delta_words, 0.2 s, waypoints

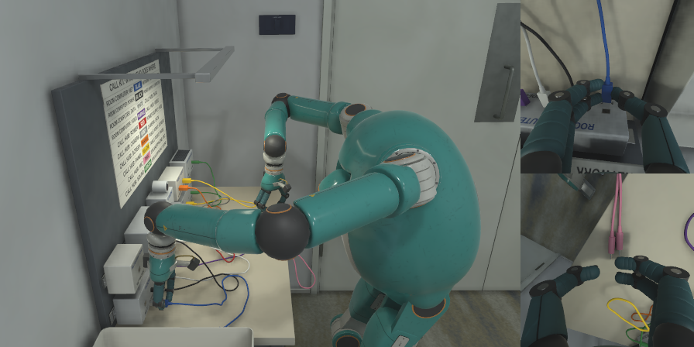R 33 625 1195, -4 100 4, -79 0 -62, 18, tips 0 -18 130, 12 17 130, -12 17 131. L -240 636 762, -11 99 7, -2 7 -100, 8, tips 0 13 144, 12 -13 146, -12 -13 147. Base. Camera 682, 0 38 93, 100 1 0

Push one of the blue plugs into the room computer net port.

R right 4 down 8 near 31 tipaway 0 open 1t500500499i500500500m500500500 L right 0 tipaway 0 close 8t500468480i500528485m500527485 B500500500
